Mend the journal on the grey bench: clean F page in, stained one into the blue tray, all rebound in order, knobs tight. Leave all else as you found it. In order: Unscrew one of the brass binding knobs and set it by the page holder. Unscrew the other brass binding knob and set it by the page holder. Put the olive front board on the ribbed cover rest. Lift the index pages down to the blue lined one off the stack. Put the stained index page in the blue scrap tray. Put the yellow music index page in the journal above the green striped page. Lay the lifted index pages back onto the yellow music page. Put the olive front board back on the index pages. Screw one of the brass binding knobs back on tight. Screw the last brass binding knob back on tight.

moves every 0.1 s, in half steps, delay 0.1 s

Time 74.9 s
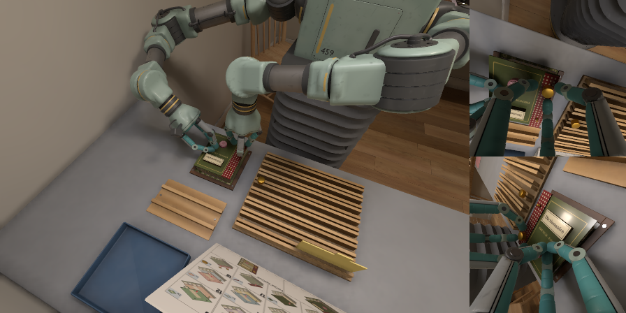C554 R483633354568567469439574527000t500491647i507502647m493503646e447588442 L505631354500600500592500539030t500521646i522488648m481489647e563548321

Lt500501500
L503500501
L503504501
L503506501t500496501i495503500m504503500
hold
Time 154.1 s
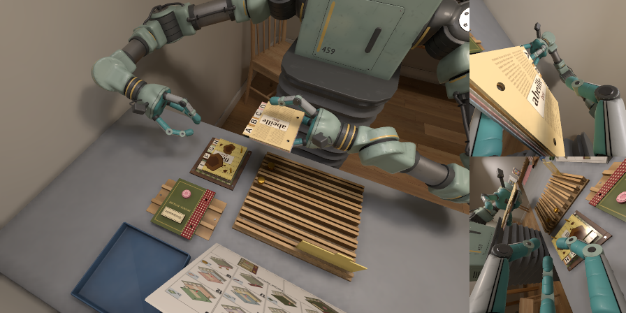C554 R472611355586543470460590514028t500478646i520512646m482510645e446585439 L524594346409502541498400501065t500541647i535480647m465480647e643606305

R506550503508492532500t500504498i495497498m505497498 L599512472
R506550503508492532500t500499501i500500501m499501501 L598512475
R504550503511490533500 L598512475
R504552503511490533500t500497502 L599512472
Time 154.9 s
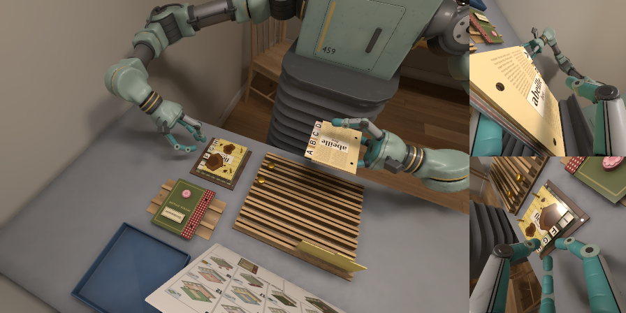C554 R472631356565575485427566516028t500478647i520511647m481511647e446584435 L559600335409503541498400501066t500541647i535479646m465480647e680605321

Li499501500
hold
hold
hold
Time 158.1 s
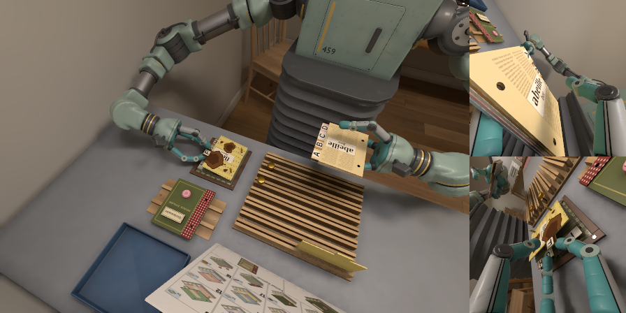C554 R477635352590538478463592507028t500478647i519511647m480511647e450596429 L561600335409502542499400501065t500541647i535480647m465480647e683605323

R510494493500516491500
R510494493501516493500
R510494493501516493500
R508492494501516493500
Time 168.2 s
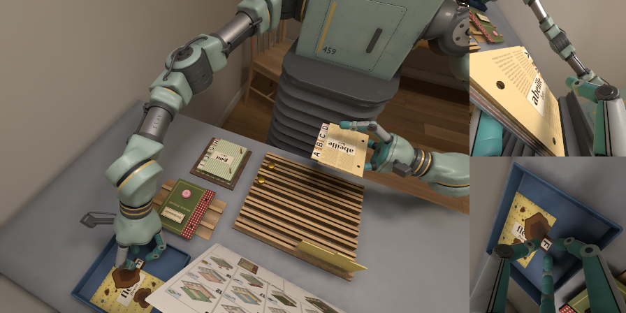C554 R445640278484591461536542583027t500479646i518511646m482511647e473578369 L561600335409502542499400501065t500541647i535480647m465480647e683604324

R506482511505500497500
R505470509
R503474505
R501484506
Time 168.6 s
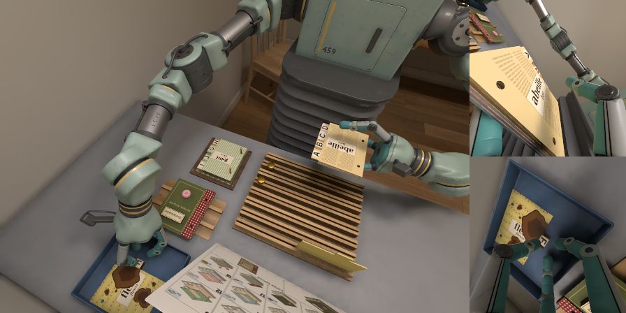C554 R446638279485592464536538585027t500479646i518511646m482511647e473576368 L561600335409502542499400501065t500541647i535480647m465480647e683604324

hold
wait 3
R500496504
R498496505
hold
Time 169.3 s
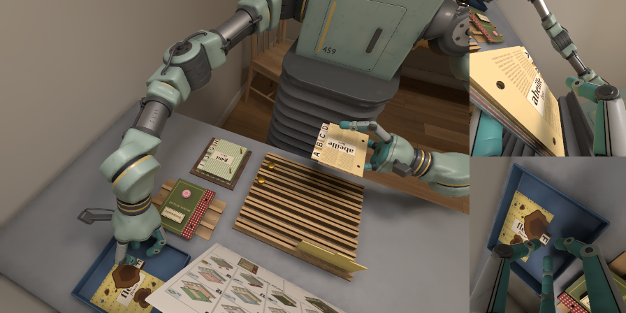C554 R446636279485592465536538585027t500479646i518511646m482511647e472575369 L561600335409502542499400501065t500541647i535480647m465480647e683604324

hold
hold
R518458520500490504500t500497500i503502500m497501500
R535424536503478510500
R549410544507464512500
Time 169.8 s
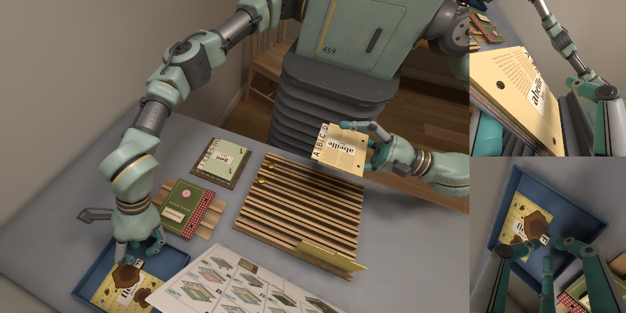C554 R445636279485592465536538585027t500478646i519511646m482511647e471575370 L561600335409502542499400501065t500541647i535480647m465480647e683604324

R556428541511454512500m499501500
R555448532515442510500
R554458525517434511500
R553464524519428510500
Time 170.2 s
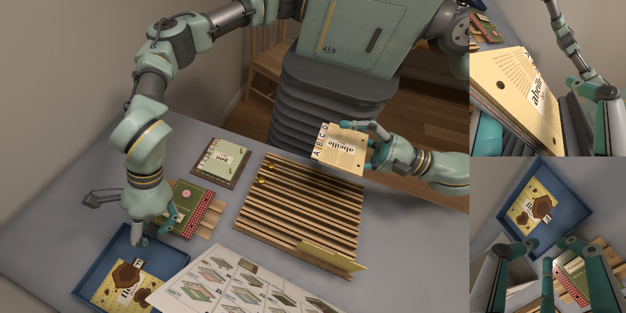C554 R455622286487593466509536593033t500476646i521512646m479512647e463566377 L561600335409502542499400501065t500541647i535480647m465480647e683604324

R559464525520428512500
R564464527520428512500
R568464525518428513500
R568464525517428511500
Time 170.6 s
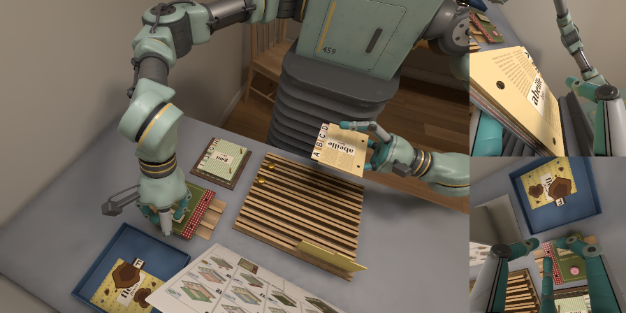C554 R464617290493596472471525592033t500476646i521513646m479512647e462559377 L561600334409502542499400501065t500541647i535480647m465480647e683605324

R567464523517428511500
R568466521519428510500
R570470517520428512500
R569474511518428513500
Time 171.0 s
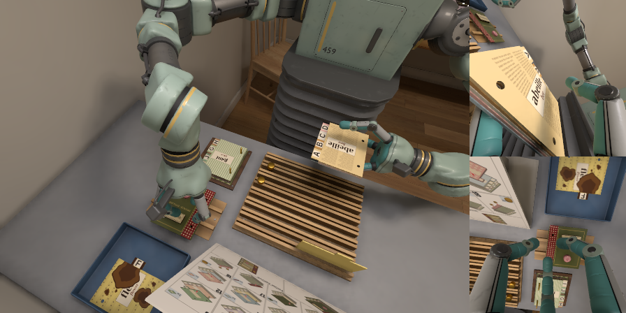C554 R476611294496598480432513572033t500476646i521513646m479512647e465552375 L561600335409502542499400501065t500541647i535480647m465480647e683604324

R571476505516428512500
R573478502506426508500
R577480495498426501500e520496482
R580484489491426496500
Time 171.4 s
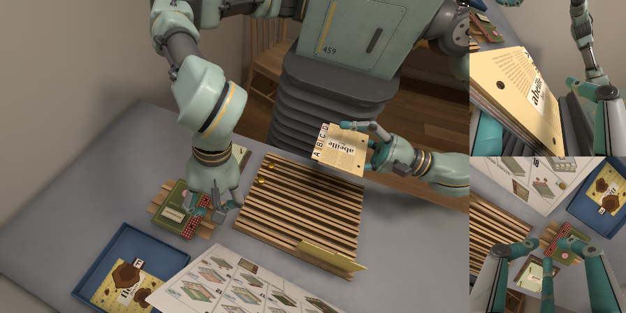C554 R488607296496599489407500537033t500476646i521513646m479512647e471546370 L561600335409502542499400501065t500541647i535480647m465480647e683604323

R579490483487426493500
R581494477487426493500
R582496472487426493500
R583496469488426495500
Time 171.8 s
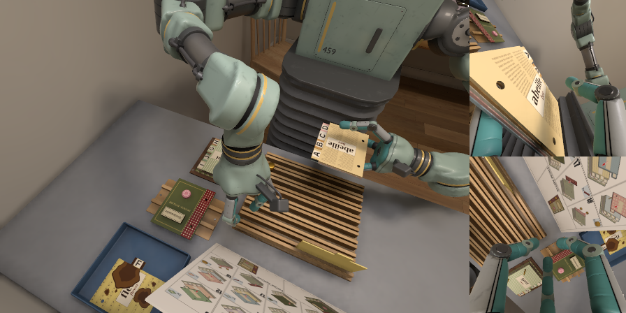C554 R504604292505598483401503486033t500476646i521513646m479512647e473546367 L561600335409502542499400501065t500541647i535480647m465480647e683605323

R582496467486426496500
R581496468486426494500
R579498469486426494500
R575498471487426493500
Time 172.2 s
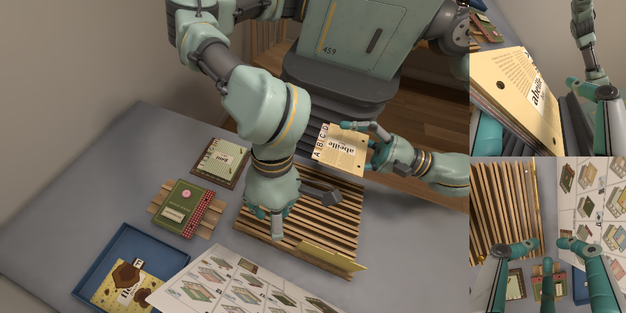C554 R520604286516597480417503444033t500476646i521513646m479512647e480548362 L561600334409502542499400501065t500541647i535480647m465480647e683605323

R573500470488428495500
R578502467491440496500
R586504465492454498500
R599510461495474498500
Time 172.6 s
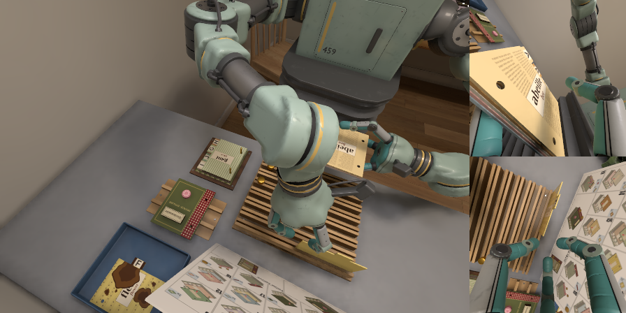C554 R533604280528595484449500414033t500476646i521513646m479512647e489550355 L561600335409502542499400501065t500541647i535480647m465480647e683605323

R601516460
R573514472
R536506487
hold
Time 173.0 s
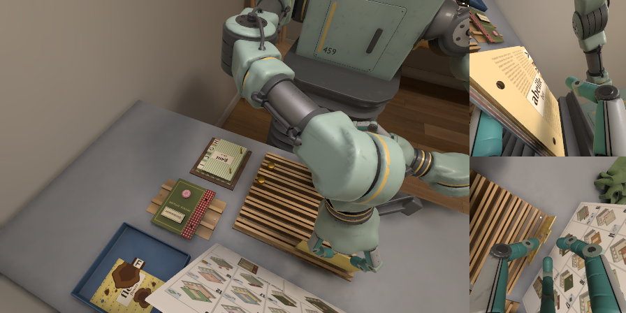C554 R551607273530594485459499409033t500476646i521513646m479512647e506553347 L561600334409502542499400501065t500541647i535480647m465480647e683605323

hold
hold
hold
hold
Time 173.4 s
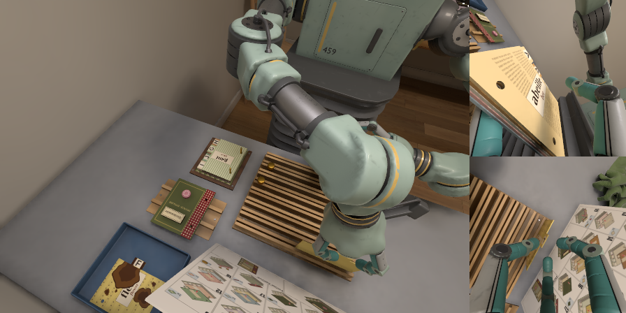C554 R551607272530594485459498409033t500476646i521513646m479512647e507553347 L561600335409502542499400501065t500541647i535480647m465480647e683605323

hold
R504514500t500505500i496498500m504498500
R508532498
R509544500i496498500m504498500
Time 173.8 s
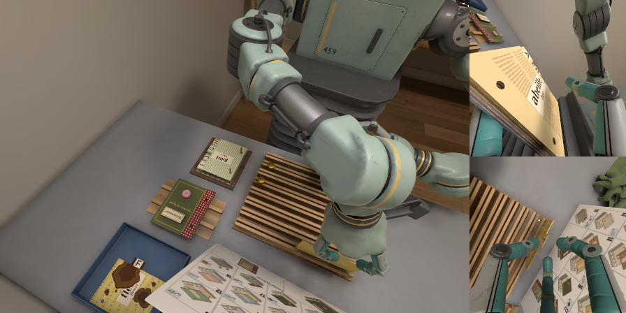C554 R552607272530594485459498409033t500476646i521513646m479512647e507553347 L561600334409502542499400501065t500541647i535480647m465480647e683605323

R505544502t500503499i496497498m505497498
R502534504t500509496i489493494m512493494
R501526506t500500501i500499500m500500501 Li501501499
R504512516t500498501i502501502m497502502
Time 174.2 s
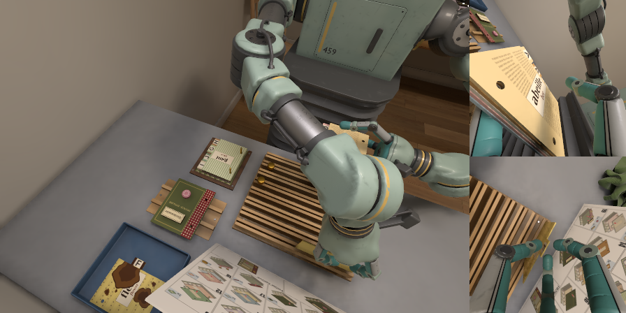C554 R553616271530594485459498409018t500483645i515509645m486508645e509558346 L561600334409502542499400501065t500541647i535480647m465480647e683605323

R509504525
R508498523 Li500501500
hold
R501496506499500498500
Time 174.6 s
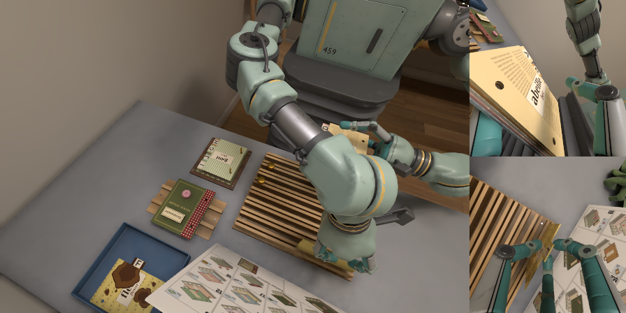C554 R554618274530594485459498409022t500481646i516509646m484510647e506559347 L561600334409502542499400501066t500541647i536480646m465480647e683605323

hold
Rt500505500i496498500m504497500
Li499501501
Ri496498500m505497500
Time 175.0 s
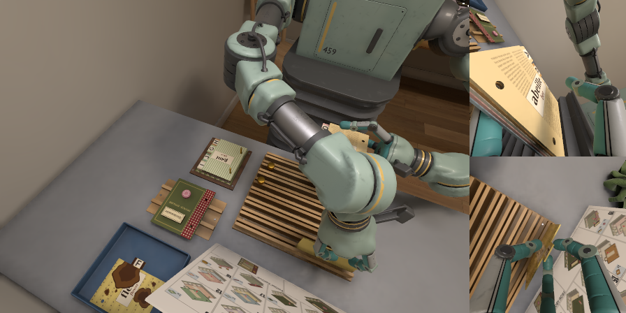C554 R554618274531594484459498409021t500481646i516509647m484510647e505559347 L561600334409502542499400501066t500541647i536480646m465480647e683605323

Rt500505500i495498500m505497500
Rt500505500i496498500m505497500
Ri495497500m505497500 Li499500500
Rt500505500i495497500m505497500
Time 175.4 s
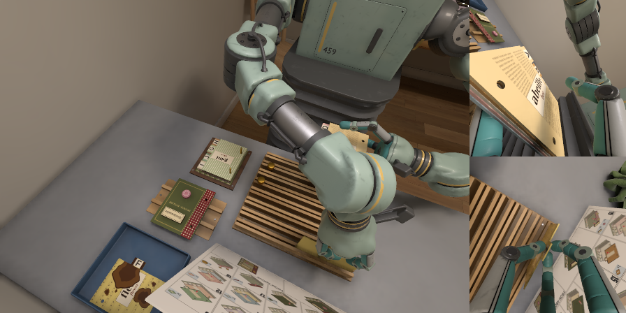C554 R554618274531594484459498409009t500488647i511507647m489506647e505559347 L561600335409502542499400501065t500541647i535480647m465480647e683605323

Rt500500499i495497500m506497499
Rt500501499i498499499m503498498
Rt500516491i482489486m519488485
Rt500530480i467481468m533480468 Li500501499
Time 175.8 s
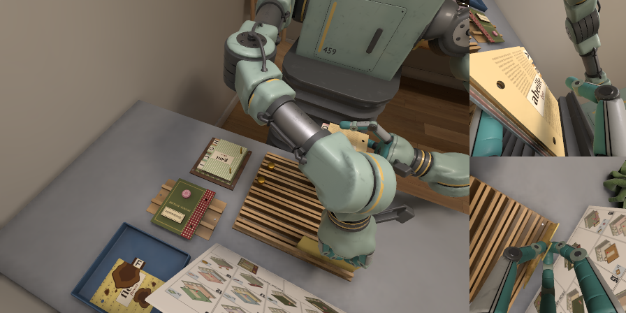C554 R554618274531594484459498409003t500489647i508505648m493505648e505559347 L561600335409502542499400501065t500541647i535479647m465480647e683605323

Rt500537470i461477452m540477451
R499494503t500535471i462477454m539477453
R499488503
R500478504i462477455
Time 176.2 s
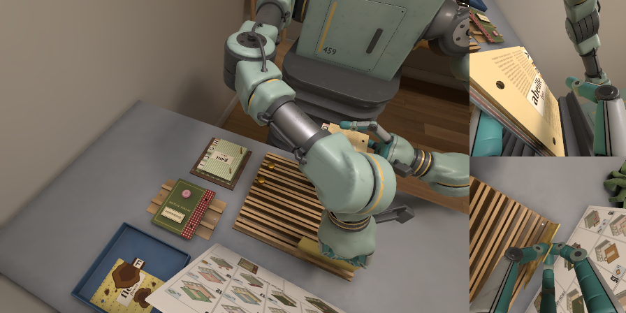C554 R554618274531594484459498409000t500493645i505504645m496504645e505559347 L561600334409502542499400501065t500541647i535479646m465480647e683605323

R500468504
R498456505
R498446505 Li500502500
R498450505
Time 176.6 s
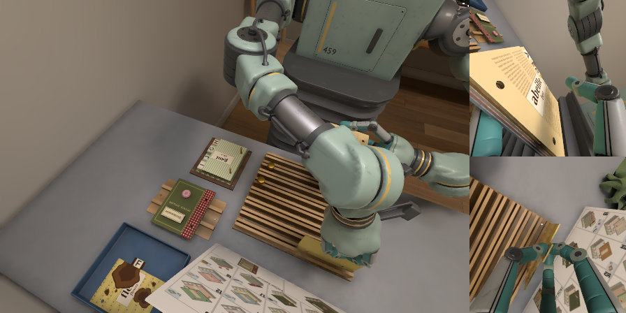C554 R554614274531594484459498409000t500493645i505504645m496504645e505556347 L561600334409502542499400501065t500541647i535479646m465480647e683605323

hold
hold
R499496503
hold
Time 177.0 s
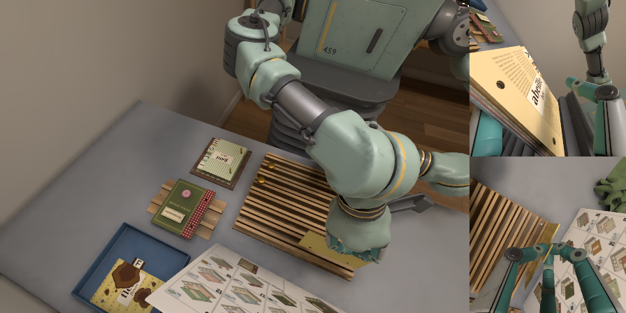C554 R554607274531594484459498409000t500493645i505504645m496504645e505553348 L561600335409502542499400501065t500541647i535480646m465480647e683605323

Li500501501
R478490514
R442478531e445496520
R405470546e410492539
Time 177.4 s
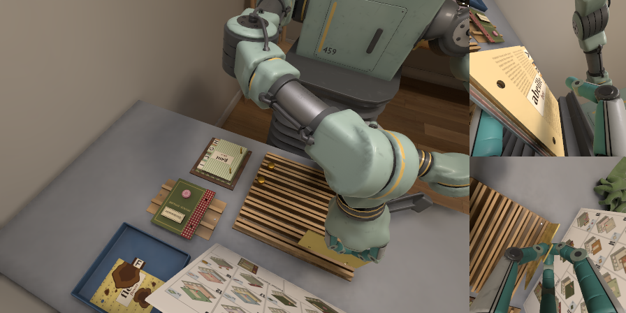C554 R554607275531594484459498409000t500493645i505504645m496504645e505552348 L561600334409502542499400501065t500541647i535480647m465480647e683605323

R386468559
R386474563506510499500
R393480564515524499500 Li500500499
R398486564525540500500
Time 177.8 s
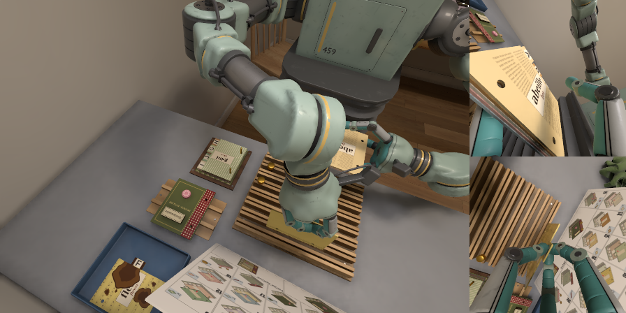C554 R536602283531594484458498409000t500493645i505504645m496504645e487550356 L561600335409502542499400501065t500541647i535480647m465480647e683605323

R397490566531548499500
R393494571533552498500
R390496575533554498500
R390496575533554498500
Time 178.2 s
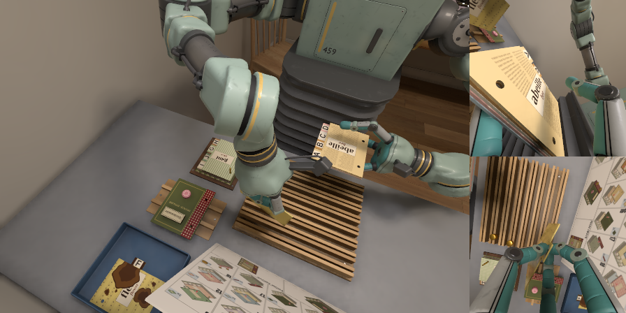C554 R515601296528596493432515428000t500493645i505504645m496504645e475547365 L561600334409502542499400501066t500541647i535479646m465480647e683605323

R393498575533554498500
R398502577533552498500
R404504583533554498500 Li500501500
R417506583524552489500
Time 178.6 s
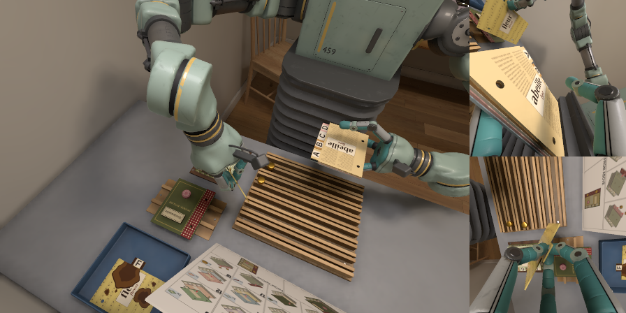C554 R498601308529596502415526454000t500493645i505504645m496504645e465546376 L561600335409502542499400501066t500541647i535479646m465480647e683605323

R433508579507550476500
R447512571493548465500
R455514572485546460500
R462514573483546459500
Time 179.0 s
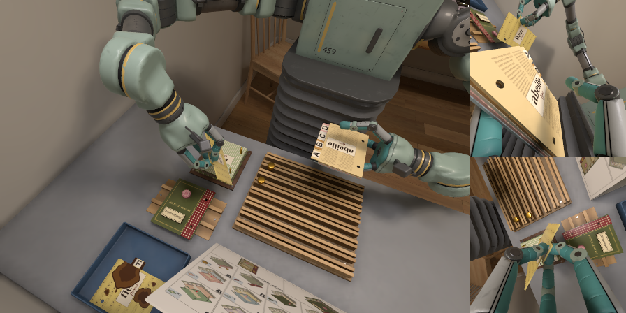C554 R485603322543590497410542487000t500493645i505504645m496504645e454551392 L561600335409502542499400501066t500541647i535480646m465480647e683605323

R465516575483546459500
R471516577483548459500
R473518576483548459500
R475518572482548458500
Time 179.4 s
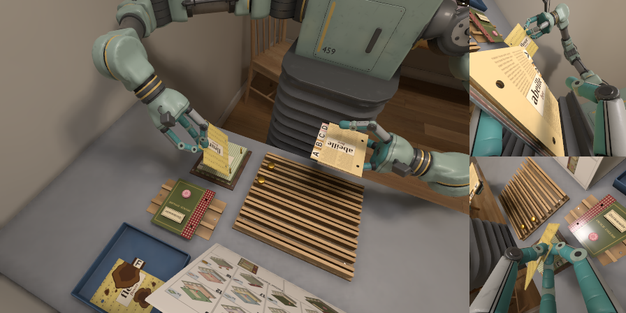C554 R479606333558578476420560504000t500493645i505504645m496504645e444563418 L561600335409502542499400501066t500541647i535480646m465480647e683605323

R478518569482546458500
R479520563483546459500
R483520557483546459500
R483536550485540467500 Li500502500
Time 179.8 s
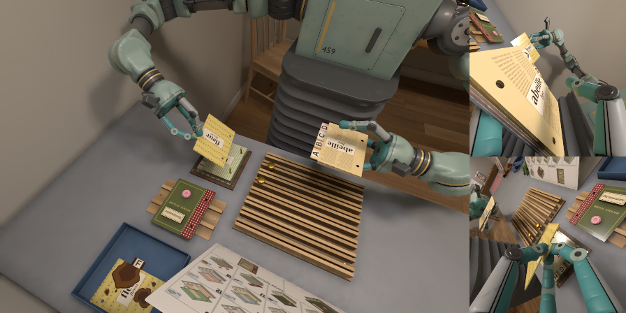C554 R475609346565555447445581518000t500493645i505504645m496504645e444570444 L561600335409502542499400501066t500541647i535480646m465480647e683605323

R485564544
R489570535
R495550521
R499518507500500500500
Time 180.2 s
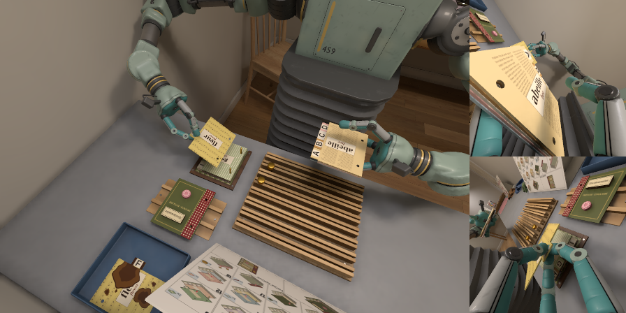C554 R472619353562545436457588520000t500493645i505504645m496504645e446572457 L561600335409502542499400501065t500541647i535480646m465480647e683605323

R501500502 Li499501501
hold
hold
Li499500500
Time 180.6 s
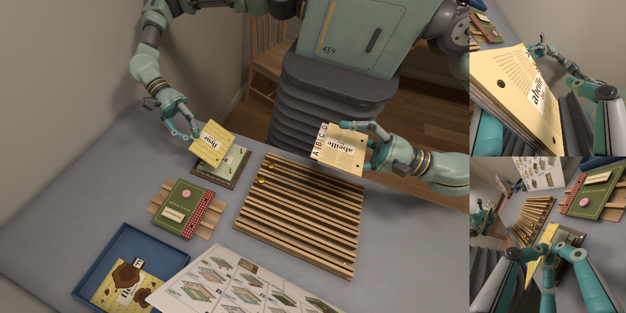C554 R471621353562545436457588520000t500493645i505504645m496504645e447573458 L561600335409502542499400501065t500541647i535480647m465480647e683605323

hold
R504498498 Li500500499
hold
hold
hold
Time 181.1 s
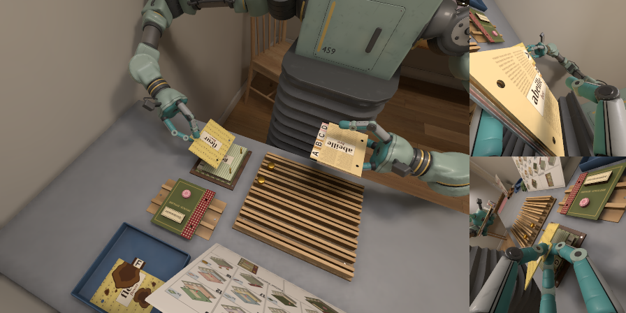C554 R472621353562545436457588520000t500493645i505504645m496504645e446573457 L561600335409502542499400501065t500541647i535480647m465480647e683605323

R512506496495500491500
R520516491492500481500
R530526488489500474500
R530526488489500474500
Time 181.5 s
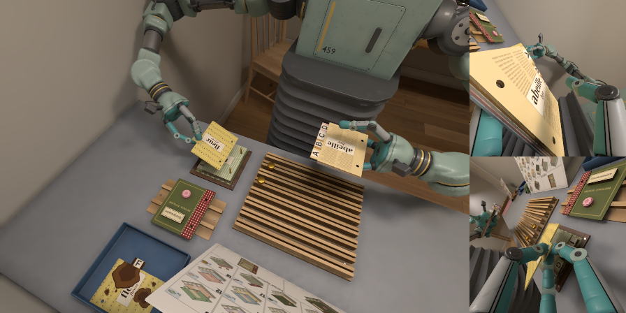C554 R474622352565539435463591518000t500493645i505504645m496504645e446575456 L561600335409502542499400501065t500541647i535479647m465480647e683605323

R530526488489500474500 Li500501500
R527524490490500478500
R520518494492500486500
R511510499
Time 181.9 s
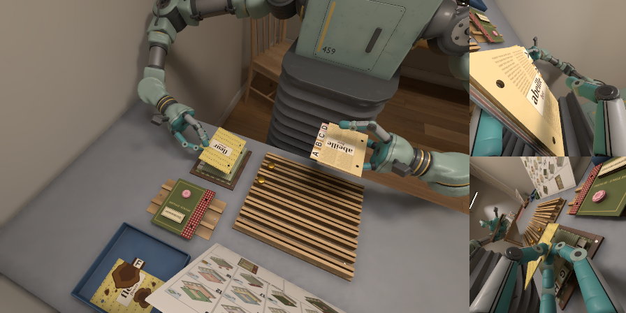C554 R479627350570525433477597512000t500493645i505504645m496504645e447582453 L561600335409502542499400501065t500541647i535479647m465480647e683605323

R503502501
R501502502 Li500502500
R501502502
R503504501
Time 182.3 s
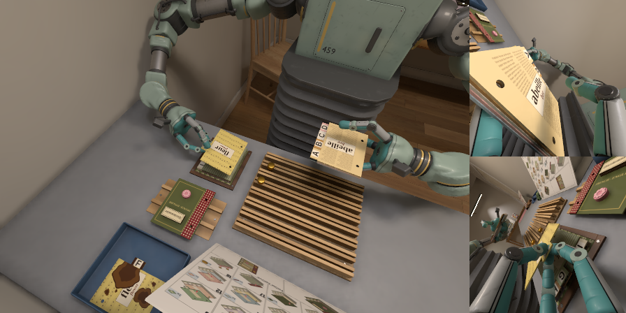C554 R479628350570523432478597511000t500493645i505504645m496504645e448584452 L561600335409502542499400501065t500541647i535480647m465480647e683605323

R503504501
R503504501
R501504502
R501504502
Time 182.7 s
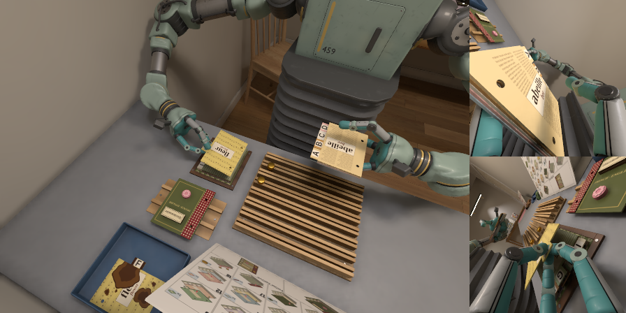C554 R479629349570523432478597511000t500493645i505504645m496504645e448585452 L561600335409502542499400501065t500541647i535480647m465480647e683605323

R501504502
R503504501 Li500500499
hold
hold
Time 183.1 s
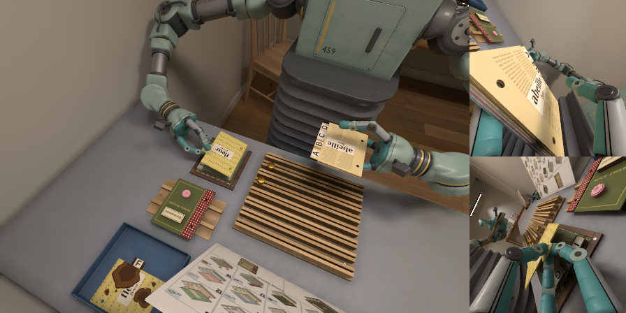C554 R479631350570523432478597511000t500493645i505504645m496504645e448585452 L561600335409502542499400501065t500541647i535480646m465480647e683605323

hold
R503498501502500504500 Li500501500
R503498501503500505500
R503500501504500507500 Li499501501
R503500501504500507500
